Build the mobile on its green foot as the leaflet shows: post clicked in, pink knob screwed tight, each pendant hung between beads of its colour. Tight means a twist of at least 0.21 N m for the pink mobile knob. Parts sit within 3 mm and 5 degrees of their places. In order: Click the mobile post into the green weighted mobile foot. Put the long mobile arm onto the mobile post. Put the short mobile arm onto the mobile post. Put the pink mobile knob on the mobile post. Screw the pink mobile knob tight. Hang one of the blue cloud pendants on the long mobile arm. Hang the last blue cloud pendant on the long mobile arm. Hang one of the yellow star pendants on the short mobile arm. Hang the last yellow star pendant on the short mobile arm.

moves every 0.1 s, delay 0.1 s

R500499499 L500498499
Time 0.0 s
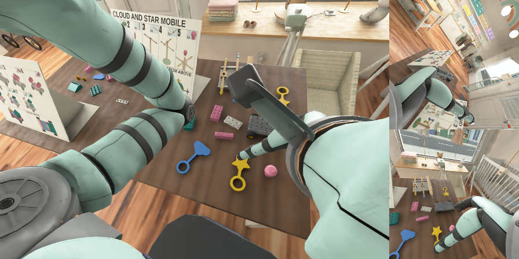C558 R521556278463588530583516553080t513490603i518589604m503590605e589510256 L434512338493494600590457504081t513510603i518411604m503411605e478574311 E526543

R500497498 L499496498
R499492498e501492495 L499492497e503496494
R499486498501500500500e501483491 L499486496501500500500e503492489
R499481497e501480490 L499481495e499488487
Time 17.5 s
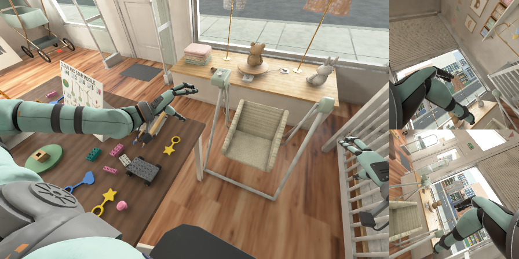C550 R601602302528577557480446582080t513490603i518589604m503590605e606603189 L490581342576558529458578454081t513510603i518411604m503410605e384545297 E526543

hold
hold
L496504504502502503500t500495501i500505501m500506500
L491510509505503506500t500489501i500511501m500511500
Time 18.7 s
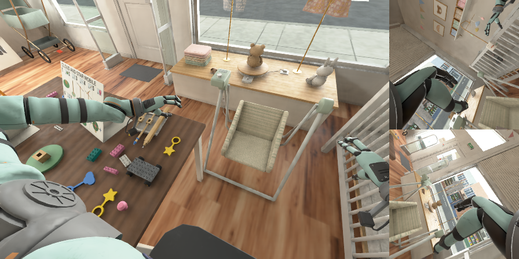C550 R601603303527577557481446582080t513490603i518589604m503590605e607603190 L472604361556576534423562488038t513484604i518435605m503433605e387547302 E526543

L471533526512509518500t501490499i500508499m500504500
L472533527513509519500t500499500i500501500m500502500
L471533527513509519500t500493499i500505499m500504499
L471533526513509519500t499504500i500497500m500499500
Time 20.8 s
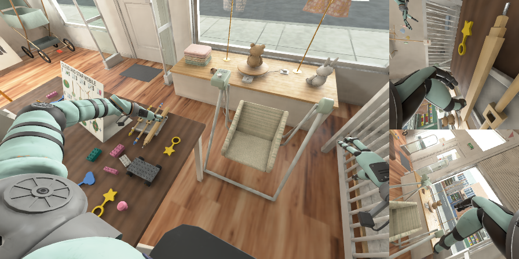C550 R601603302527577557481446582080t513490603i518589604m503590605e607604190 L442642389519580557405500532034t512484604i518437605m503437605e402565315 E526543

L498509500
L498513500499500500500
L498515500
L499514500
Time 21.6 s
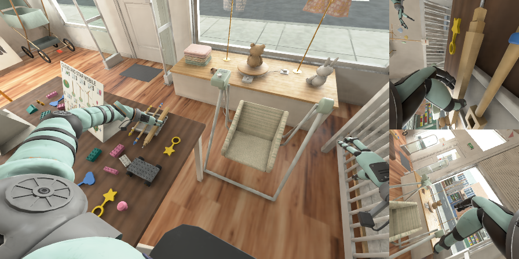C550 R601603302527577557481446582080t513490603i518589604m503590605e607603189 L441653390520580556405500532034t512484604i518437605m503437605e408574316 E526543

hold
hold
L501498499t500498500i500502500m500502500
L502498498t500496500i500504500m500504500
L502498498m500504500
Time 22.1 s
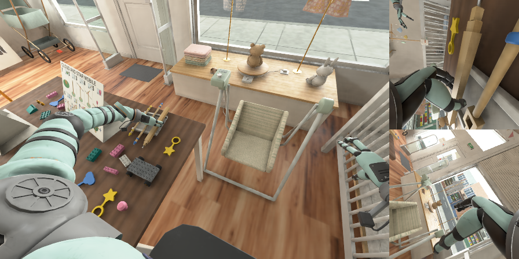C550 R601603302527577557481446582080t513490603i518589604m503590605e606604190 L441653390519580556405500532032t512483604i518438605m503438605e408574316 E526543

L502498498t500496500i500504500m500504500
Li500504500m500504500
L502498498t500497500i500504500m500504500
Lt500497500i500504500m500504500
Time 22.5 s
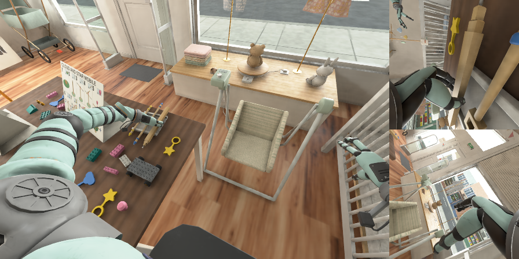C550 R601603302527577557481446582080t513490603i518589604m503590605e606604190 L442653390519580556405500532023t513479604i518444605m504443605e407574316 E526543

Lt500497500i500504500m500504500
Lt500501500i500500501m500502500
Lt500496499i500502499m500500499
Lt501490498i500505498m500502499
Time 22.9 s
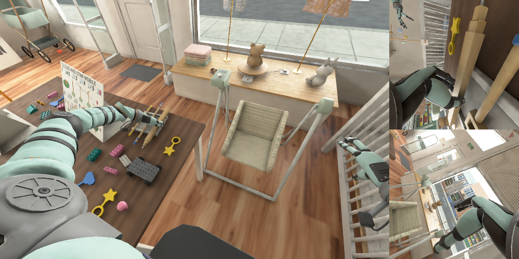C550 R601603302527577557481446582080t513490603i518589604m503590605e606604190 L442653390519580556405500532020t512478604i518446606m504446605e407574316 E526543

Lt501486496i500508497m500503498
L500498499t501488497m500504499
Lt501488497i499508498m500505499
hold
L500496499
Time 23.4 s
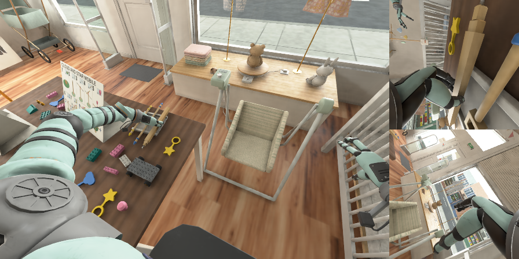C550 R601603302527577557481446582080t513490603i518589604m503590605e606604190 L442653390519580556405500532018t513476604i517447605m503446605e407574316 E526543

L500495499
L500492499
L500489499
L501485498
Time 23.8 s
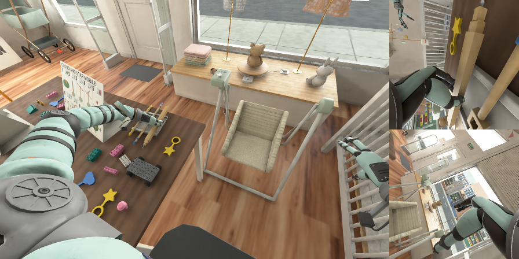C550 R601603302527577557481446582080t513490603i518589604m503590605e607604189 L442650390519580556405500532017t513476604i517447605m503446605e406572315 E526543

L500481498
L501477498500499499500
L502473499499497497500
L505473498496494494500
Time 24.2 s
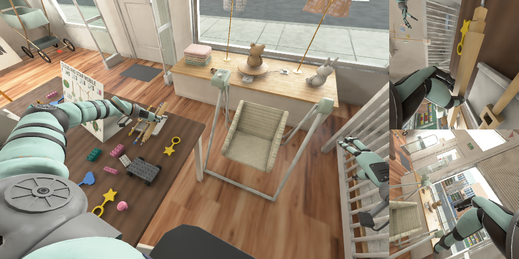C550 R601603302527577557481446582080t513490603i518589604m503590605e607604189 L443641389519580556405502530017t513476604i517447605m503446605e401565314 E526543

L509475497493490491500
L513478496491486488500e493488497
L516480495490482485500
L518481494489481483500
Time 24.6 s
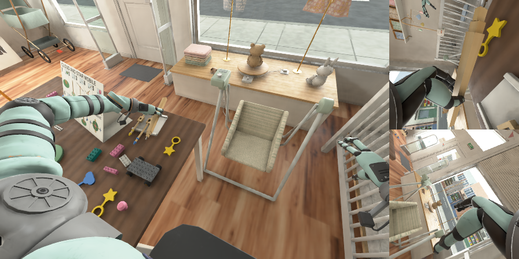C550 R601603302527577557481446582080t513490603i518589604m503590605e607603189 L447633388522583551402518512017t513476604i517447605m503446605e398560313 E526543

L518481494488481483500
L517481494488481483500
L518480493489481483500
L518480494489481483500
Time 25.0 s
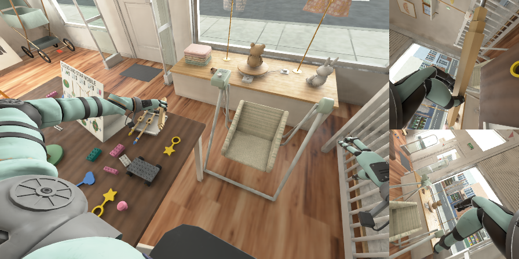C550 R601602302527577557481446582080t513490603i518589604m503590605e607603189 L455625386529585543412542477017t513476604i517447605m503446605e394558309 E526543

L518481494489481483500
L519481494489480483500
L518482493489481483500
L516483493489482484500
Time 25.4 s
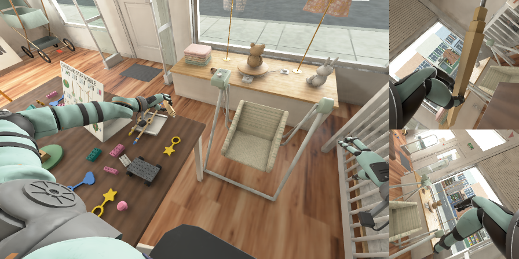C550 R601602302527577557481446582080t513490603i518589604m503590605e607603190 L465617383540584537440555442017t513476604i517447605m503446605e389565302 E526543

L514484495490483486500
L510487497493487490500
L506491498496492493500
L503495498499496496500
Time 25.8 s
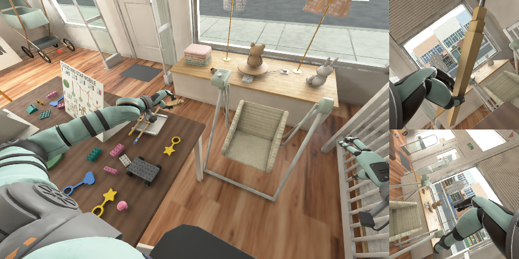C550 R601602302527577557481446582080t513490603i518589604m503590605e607603190 L469612382546581536461555426017t513476604i517447605m503446605e389578297 E526543

L501497499
Lt500487496i500507498
hold
hold
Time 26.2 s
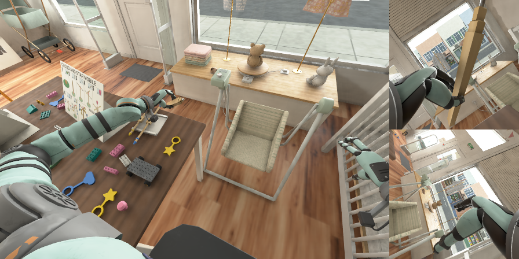C550 R601602302527577557481446582080t513490603i518589604m503590605e607603190 L470611382547580536464555425017t512476604i517447605m503446605e390581295 E526543

B493495504
B480487511
B468479518
B461474522
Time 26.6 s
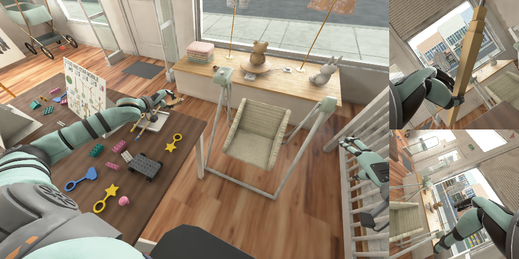C551 R601602301528578557480447582080t513490603i518589604m503590605e607603186 L470612380547581536464555424017t512476604i517447605m503446605e390581292 E526543

B458472523
B460473522
B468478519
B480487512
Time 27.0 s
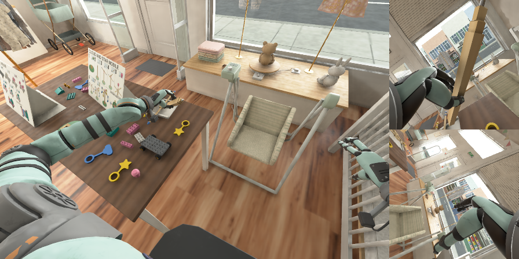C550 R601602303527577558481446582080t513490603i518589604m503590605e607604192 L470611383547580537464556425017t512476604i517447605m503446605e390582298 E526543

B491496505
B488501506
B474504513
B460505520
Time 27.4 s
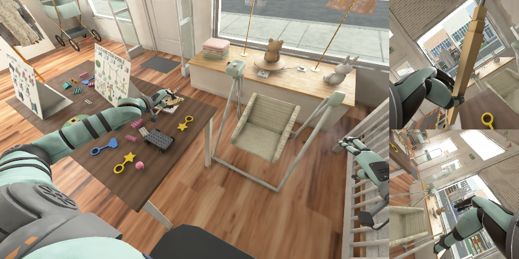C551 R600604301527578556481447583080t513490603i518589604m503590605e605603186 L469613380546581536464554424017t512476604i517447605m503446605e388581292 E526543

B452506523
B450506524
B456505522
B467504517
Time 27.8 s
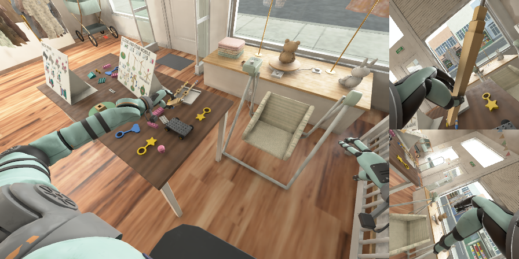C550 R601601303528577558480446582080t513490603i518589604m503590605e609604192 L470610382547580537464556425017t512476604i517447605m503446605e393582300 E526543

B483503509
B494506505
Lt501488497m500505498 B497517509
B494532516
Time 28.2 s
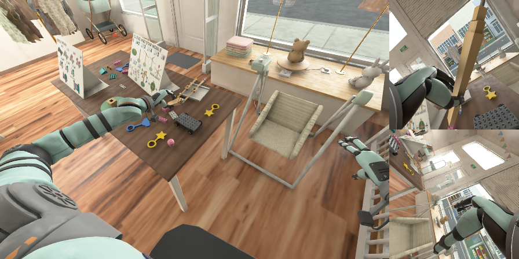C550 R600603303527577557481446582080t513490603i518589604m503590605e604603190 L469611382546581537464555425017t512476604i517447605m503446605e387582296 E526543

B491543522
B490549525
B490548524
B492539520
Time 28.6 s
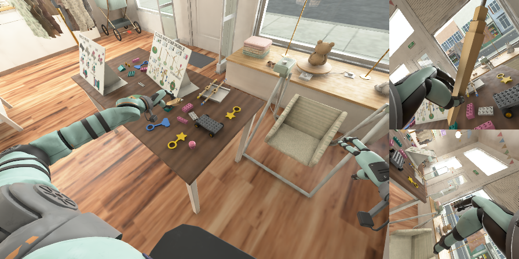C550 R601602302528577557480446582080t513490603i518589604m503590605e608604189 L470612381547580536465555425017t512477604i517447605m503446605e392581295 E526543

B495526513
B499512506
B505510506
B513520512
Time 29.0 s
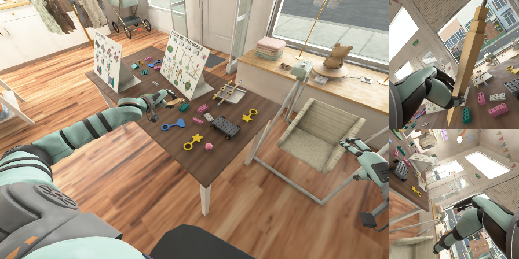C550 R602603303527577557481446582080t513490603i518589604m503590605e606603190 L470611382547580537464555425017t512477604i517447605m503446605e390582297 E526543

B520533518
B524541523
B526544525
B524541523
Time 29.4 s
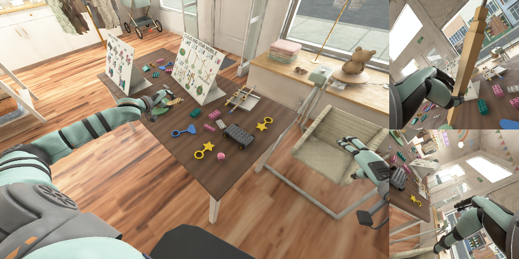C551 R601602303528577557480446582080t513490603i518589604m503590605e607604189 L470612382547580536464555424017t512477604i517447605m503446605e391581295 E526543

B520533518
B513520511
hold
hold
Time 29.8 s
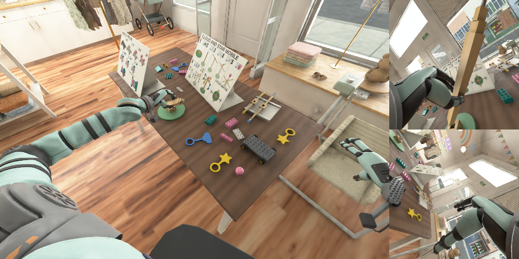C551 R602602301528577557480447582080t513490603i518589604m503590605e608603186 L470612380547580536464555425017t512477604i517447605m503446605e392581293 E526543

hold
hold
hold
hold
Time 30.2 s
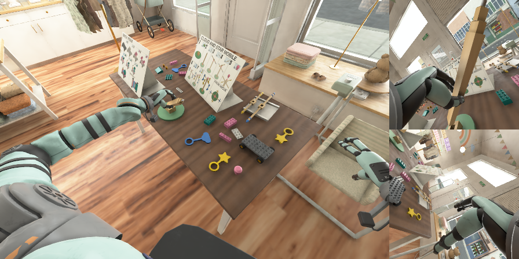C550 R601603303527577557481446582080t513490603i518589604m503590605e606604190 L470611382547580537464555425017t512477604i517447605m503446605e390582296 E526543

hold
hold
hold
hold
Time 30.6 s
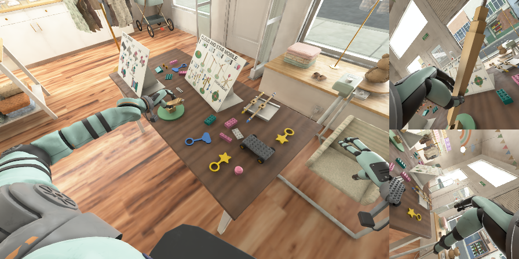C550 R601602302527577557481446582080t513490603i518589604m503590605e607603190 L470611382547580537464555425017t512477604i517447605m503446605e390581295 E526543

L498497503498497497500
L496495508496493494500
L493492515493488490500
L490491521491484486500t502487496i500506498m501505497
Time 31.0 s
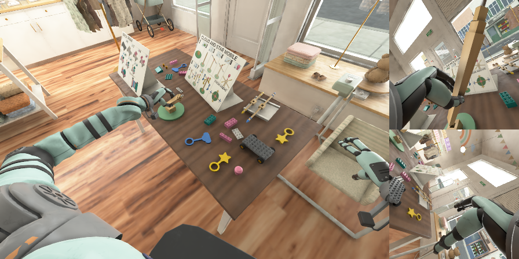C550 R601602302527577557481446582080t513490603i518589604m503590605e607603190 L468610386550578536478553418017t512477604i517447605m503446605e392585295 E526543

L489491525490482484500
L488492529488480484500
L487494531488479483500
L486495531489479483500
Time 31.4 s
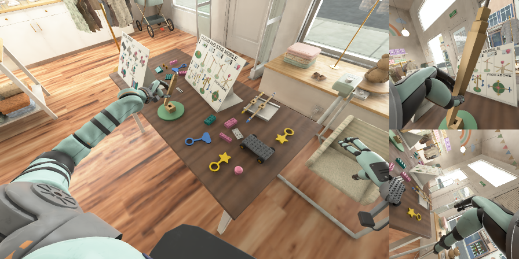C550 R601602302528577557481446582080t513490603i518589604m503590605e607603190 L463607399559571539515538409017t513476604i518446605m504446604e401594298 E526543

L486496531489479483500
L487497530488479483500
L488499527489480484500
L490501523490482485500
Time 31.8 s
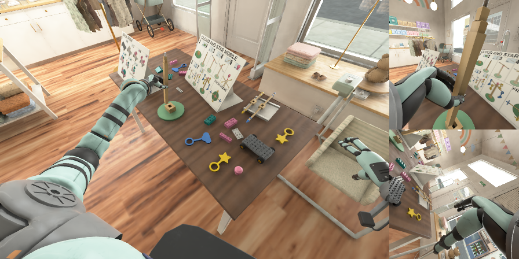C550 R601602302528577557481446582080t513490603i518589604m503590605e607603190 L458606411563564544545516412017t513476604i518446605m504446604e411598303 E526543

L493506516492486489500
L496510510495490493500
L498510505498494496500
L499508500
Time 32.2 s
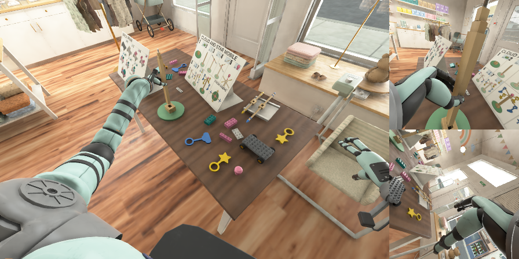C550 R601602302527577557481446582080t513490603i518589604m503590605e606603189 L455611418564559549562498421017t513476604i518446605m504446604e421599307 E526543

L499503499
hold
hold
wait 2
L500500498
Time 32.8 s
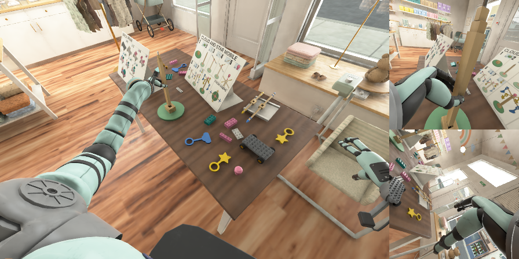C550 R601602302527577557481446582080t513490603i518589604m503590605e606603189 L455612418564559550562498422017t513476604i518446605m504446604e422600307 E526543

L500503498501500500500
L500505499502500499500
L500507499
L500507498
